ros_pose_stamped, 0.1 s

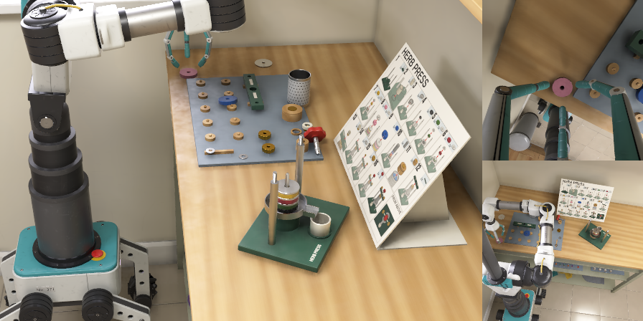R 378 182 47, 0 0 -100, 0 -100 0, 61, tips 0 -37 199, 32 19 200, -32 19 200. Base. Camera 272 -1814 1025, 11 83 -55, 99 -12 2
pose: {position: {x: 0.3781, y: 0.1824, z: 0.0473}, orientation: {x: 1.000, y: 0.001, z: 0.001, w: 0.000}}
gripper: {position: 0.0615}
thumb: {thumb_x: 0.0000, thumb_y: -0.0371, thumb_z: 0.1993}
index: {index_x: 0.0321, index_y: 0.0186, index_z: 0.1999}
middle: {middle_x: -0.0322, middle_y: 0.0185, middle_z: 0.1996}
base: {forward: 0.0000, left: 0.0000, turn_left: 0.000}

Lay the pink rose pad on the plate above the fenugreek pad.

pose: {position: {x: 0.3782, y: 0.1825, z: 0.0326}, orientation: {x: 1.000, y: 0.001, z: 0.001, w: 0.000}}
gripper: {position: 0.0617}
thumb: {thumb_x: 0.0000, thumb_y: -0.0373, thumb_z: 0.1993}
index: {index_x: 0.0316, index_y: 0.0183, index_z: 0.1999}
middle: {middle_x: -0.0326, middle_y: 0.0191, middle_z: 0.1997}
base: {forward: 0.0000, left: 0.0001, turn_left: 0.000}
